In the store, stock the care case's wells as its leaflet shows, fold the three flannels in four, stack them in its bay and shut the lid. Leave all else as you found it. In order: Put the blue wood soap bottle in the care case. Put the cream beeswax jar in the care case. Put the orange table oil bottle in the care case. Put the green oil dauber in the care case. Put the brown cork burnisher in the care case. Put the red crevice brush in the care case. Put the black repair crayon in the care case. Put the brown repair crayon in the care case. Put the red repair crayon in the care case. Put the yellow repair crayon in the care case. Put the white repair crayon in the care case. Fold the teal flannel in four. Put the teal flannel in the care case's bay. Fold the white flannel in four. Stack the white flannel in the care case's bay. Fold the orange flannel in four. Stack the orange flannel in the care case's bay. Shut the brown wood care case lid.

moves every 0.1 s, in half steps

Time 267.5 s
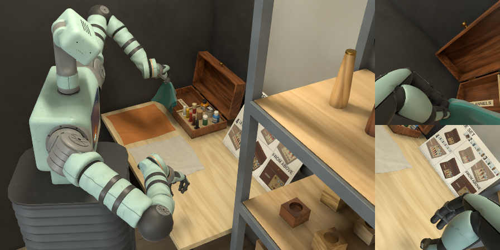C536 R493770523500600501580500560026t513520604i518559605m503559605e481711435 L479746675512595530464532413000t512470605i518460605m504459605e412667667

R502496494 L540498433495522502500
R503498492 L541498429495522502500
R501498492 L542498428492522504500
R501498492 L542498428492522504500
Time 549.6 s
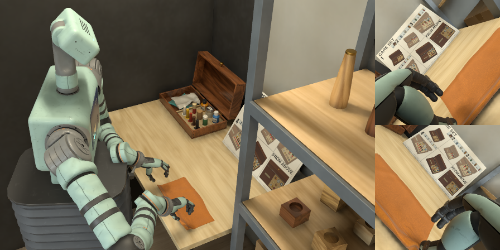C536 R498787513520597514580475555032t513517604i518562605m503561605e465724425 L475787562522597507408523470038t513487605i517435606m504435605e410763617

R501472504492488510500 L506474500497512509500
R499478504496492507500 L502480501498508506500
R497488503499496504500 L498488499499504504500
R497494501
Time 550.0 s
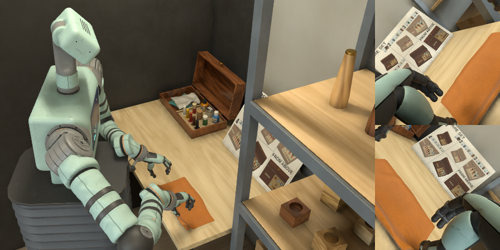C536 R498784514514598512577482561032t513517604i518562605m503561605e469717425 L476784561517598504405517475038t513487605i517435606m504435605e412763618

hold
hold
L499498502
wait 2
L499500502
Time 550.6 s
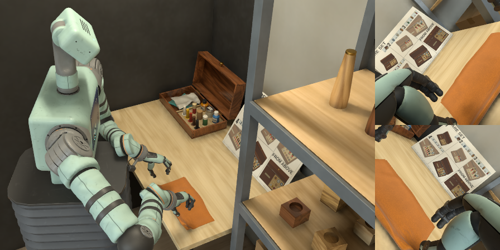C536 R498783514514598512577482561032t513517604i518562605m503561605e470717425 L476784561517598504405517475038t513487605i517435606m504435605e412763618

hold
hold
hold
R497498503498494499500 L502496501500506500500
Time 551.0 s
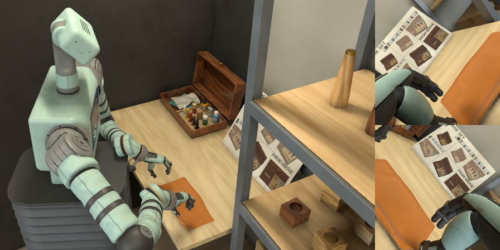C536 R498783514514598512577482562032t513517604i518562605m503561605e470717425 L476784562517598504405517476038t513487605i517435606m504435605e412763618

R496498507496488499500 L506496500499512502500
R495498509494482498500 L510498501501518503500
R494500511494478498500 L511500499501522503500
R494500513494476498500 L513498500499524504500
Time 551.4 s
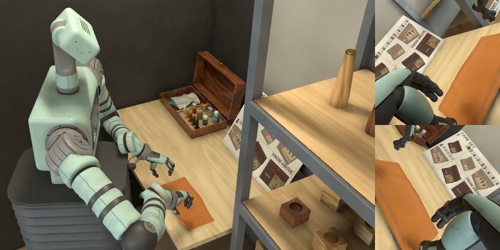C536 R498784516514599510567484573032t513517604i518562605m503561605e472715427 L479784561515599502402515490038t513487605i517435606m504435605e417761624

R491498514494476498500 L515498501499524504500e541476539
R491498514494476498500 L515498501501524503500e544474538
R492500512494476498500 L515498501501524503500
R492498512494476498500 L515498499499526504500
